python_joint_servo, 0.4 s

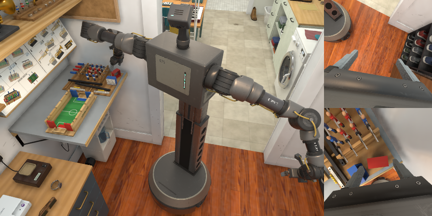R joints 111 75 99 114 65 -26 -14, -51 -693 1058, 4 -34 -94, -99 -11 0, 82. L joints -56 66 14 59 -69 -1 -100, -68 710 903, -41 -17 -90, -54 84 9, 110. Torso joints 940. Base. Camera 893 562 2074, -55 -46 -70, -63 78 -2
right.servo_j([1.943, 1.301, 1.727, 1.987, 1.138, -0.454, -0.240])
right.gripper.move(0.082)
left.servo_j([-0.977, 1.146, 0.249, 1.038, -1.211, -0.016, -1.739])
left.gripper.move(0.110)
torso.move(0.940)
base.move(0.000, 0.000, 0.000)

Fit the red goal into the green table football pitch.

right.servo_j([1.947, 1.317, 1.746, 1.963, 1.112, -0.456, -0.231])
left.servo_j([-0.981, 1.146, 0.252, 1.041, -1.210, -0.017, -1.738])
